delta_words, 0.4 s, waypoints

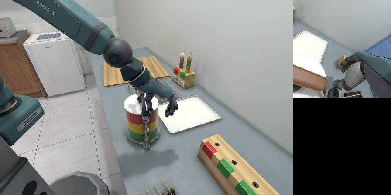R 37 342 393, 0 100 0, 100 0 -9, 34, tips 14 22 124, 24 71 125, 7 71 125. Base. Camera 1382, -1 58 81, 100 2 0

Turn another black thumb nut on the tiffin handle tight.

R left 11 up 2 away 4 tipaway 0 close 1t500501500i500501500 B500500500
